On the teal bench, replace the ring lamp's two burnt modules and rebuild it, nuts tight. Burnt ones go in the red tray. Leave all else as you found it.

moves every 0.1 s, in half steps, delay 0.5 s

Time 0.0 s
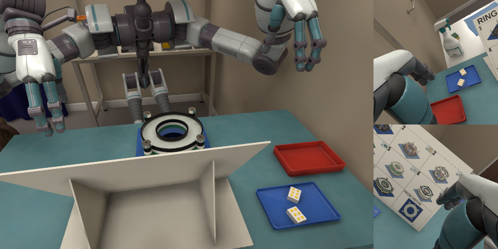C536 R425568360499600500532500405119t521486652i530630654m506630655e328577420 L565546388500600500468500595119t521513652i530370654m506370654e592579477

hold
R502500501 L504500501
R508500501 L507500505 B500499499
R515500501500498500500 L513500507500498500500 B500497497
R520500503 L518500509 B500495496
R525500502500498500500 L523500512500498500500 B500494494
R531500502500498500500 L528500516500498500500 B500493493
R539500505500498500500 L535500520500496500500 B500491492
R544500506500496500500 L541500524500496500500 B500490491
R549500505500494500500 L543500524500496500500 B500489490
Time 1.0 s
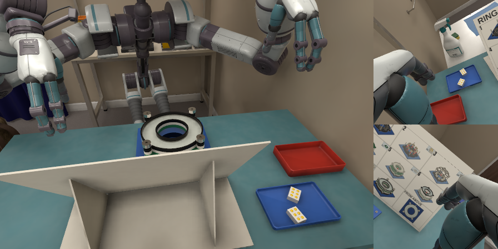C536 R425568360499600500532500405119t521486652i530630654m506630655e328577420 L565546388500600500468500595119t521513652i530370654m506370654e591579477

R551500506 L546500527500496500500 B500488489
R556502507500496500500 L554500529500496500500 B500487488
R563500506500494500500 L557500532500496500500 B500486487
R567500507500494500500 L559500534501494498500 B500485486
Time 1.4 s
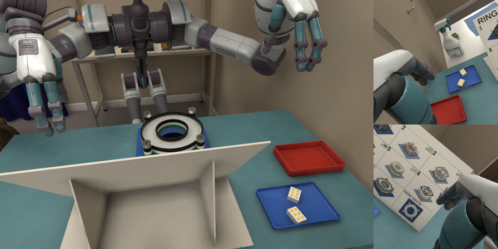C536 R425568360499600500532500405119t521486652i530630654m506630655e327577418 L565546388500600499468500595119t521513652i530370654m506370654e590580477

R568500509500494500500 L561500536501494498500 B499485486
R568502510500494500500 L562500537502494501500 B499485485
R572498510498494500500e559504472 L566500540502494500500 B500484485
R574498508500494500500 L567498539500494500500 B500483485
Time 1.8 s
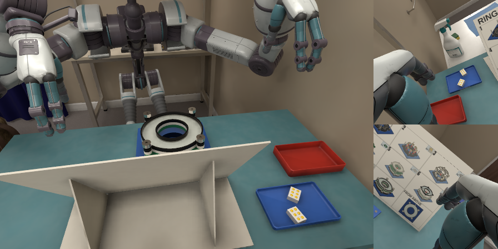C536 R425568360499600500532500405119t521486652i530630654m506630655e326577414 L565546388500600499468501595119t521513652i530370654m506370654e587580478

R574502507500494498500 L568500536500494500500 B500483485
R572500508500494498500 L568500537500494500500 B500483484
R571500511500494500500 L568500538500494500500 B500483484
R573500510500494500500 L566500537500494500500e527494552 B500484485
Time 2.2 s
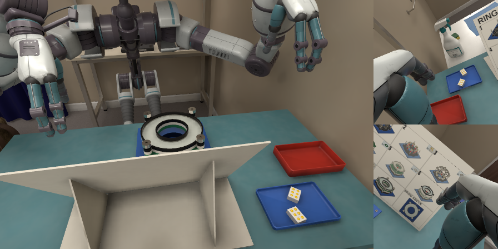C536 R425568360499600501532501405119t521486652i530630654m506630655e325577411 L565546388500600499468501595119t521513652i530370654m506370654e583581479

R572500509498494500500 L565500536500494500500 B499484485
R570500508498494500500e554500481 L565500535500494500500 B499485486
R566500508500494500500e556502480 L559500536500494500500 B500485486
R562500507500494500500 L556500532500494498500 B500486487
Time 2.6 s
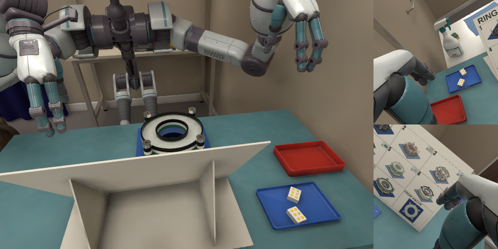C536 R425568360500600501532501405119t521486652i530630654m506630655e324577408 L565546388500600500469500595119t521513652i530370654m506370654e579581480

R558500506 L553500527500494498500 B500486487
R554500507500496500500 L551500529500496500500 B500487488
R549500508 L545500527500496500500 B500489490
R546500505500496500500 L542500525500496500500 B500490491
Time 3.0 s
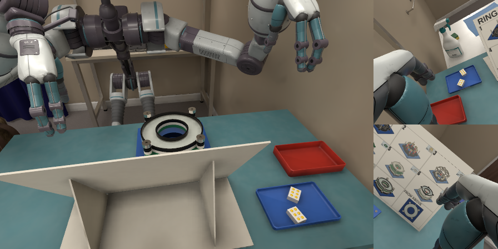C536 R425568360499600500532500405119t521486652i530630654m506630655e323575406 L565546388499600500469500595119t521513652i530370654m506370654e574580482

R542500504 L538500520500496500500 B500491492
R534500503500496498500 L533500515 B500492493
R528500502e522506496 L523500512500498500500 B500494494
R520500502498498500500e520504496 L517500511 B500495495
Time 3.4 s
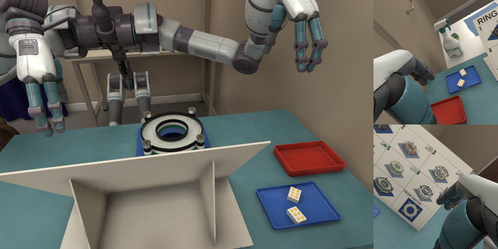C536 R425568360499600500532501405119t521486652i530630654m506630655e321574405 L565546388500600500469500595119t521513652i530370654m506370654e569580483

R516500503 L515500509500498500500 B500497496
R510500503 L510502505 B500498498
hold
hold
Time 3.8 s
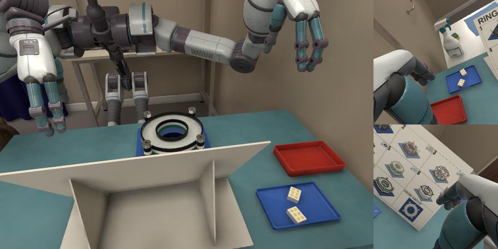C536 R425568360499600501531501405119t521486652i530630654m506630655e321573405 L565546388500600500468500595119t521513652i530370654m506370654e566579484

L500500500
hold
hold
hold
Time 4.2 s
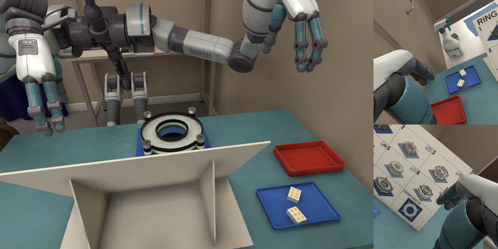C536 R425568360499600500531500405119t521486652i530630654m506630655e320573405 L565546387500600500469500595119t521513652i530370654m506370654e565579484

E512500
E539500
E573500
E602500
E616500
E612501
E589501
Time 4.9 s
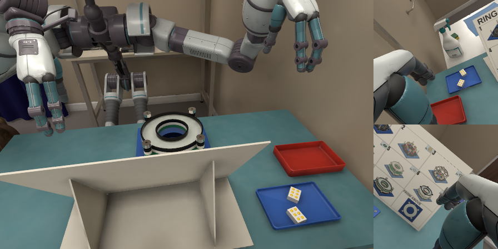C536 R425568360499600500531500405119t521486652i530630654m506630655e320573405 L565546387500600500469500595119t521513652i530370654m506370654e565579484

E555500
hold
hold
hold
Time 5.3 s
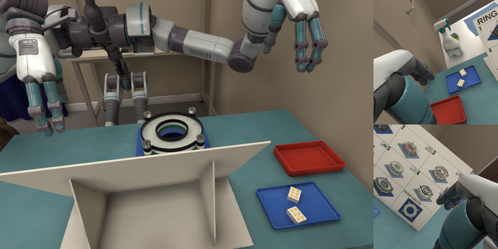C536 R425568360499600500531500405119t521486652i530630654m506630655e320573405 L565546387500600500469500595119t521513652i530370654m506370654e565579484

hold
hold
hold
hold
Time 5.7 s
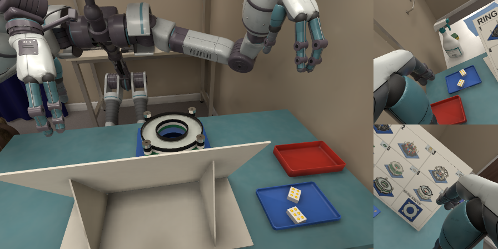C536 R425568360499600500531500405119t521486652i530630654m506630655e320573405 L565546387500600500469500595119t521513652i530370654m506370654e565579484

Li501500500
Li502500500m501500500
Li503500500m502500500
Lm503500500
hold
hold
Li501500500
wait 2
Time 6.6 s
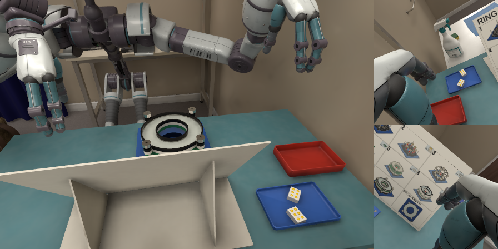C536 R425568360499600500531500405119t521486652i530630654m506630655e320573405 L565546387500600500469500595119t521514652i532371654m507370654e565579484

Ri501500500
Ri502500500m501500500
Ri503500500m502500500
Rm503500500
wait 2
Ri501500500
hold
